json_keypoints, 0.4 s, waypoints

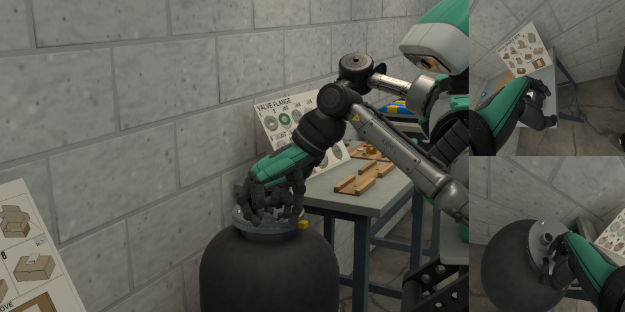R 474 -84 35, 2 3 -100, 80 -59 0, 13, tips 17 28 106, 17 67 108, 6 44 74, -10 41 65, -21 40 59. L 339 400 231, 0 -1 -100, -99 -17 1, 44, tips 15 -17 125, 24 -76 125, 6 -77 125, -10 -40 66, -22 -39 60. Base. Camera 100 1230 567, 34 -91 -26, -94 -34 -3
{"right": {"points": [471.7, -87.1, 154.5, 460.4, -74.1, 34.6, 486.8, -93.6, 34.5], "thumb": [16.9, 27.5, 106.3], "index": [17.2, 67.0, 107.9], "middle": [6.4, 43.6, 74.0], "ring": [-9.7, 41.2, 64.8], "little": [-21.5, 39.6, 58.7]}, "left": {"points": [339.6, 400.6, 351.2, 307.4, 394.1, 231.4, 370.7, 404.9, 231.0], "thumb": [15.1, -17.2, 124.5], "index": [23.8, -76.1, 125.4], "middle": [6.4, -76.7, 125.4], "ring": [-9.6, -40.4, 66.4], "little": [-21.7, -39.5, 59.6]}, "base": [0.0, 0.0, 0.000]}

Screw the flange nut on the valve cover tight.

{"right": {"points": [475.1, -88.1, 150.1, 457.1, -85.9, 30.4, 489.3, -80.7, 30.1], "thumb": [16.9, 27.6, 106.3], "index": [16.9, 66.9, 107.8], "middle": [6.4, 43.7, 74.2], "ring": [-9.7, 40.6, 66.1], "little": [-21.4, 38.6, 59.6]}, "left": {"points": [339.6, 400.2, 351.3, 307.5, 393.8, 231.5, 370.7, 404.7, 231.1], "thumb": [15.1, -17.3, 124.5], "ring": [-9.6, -40.4, 66.5], "little": [-21.3, -39.5, 58.9]}, "base": [0.0, -0.1, 0.000]}
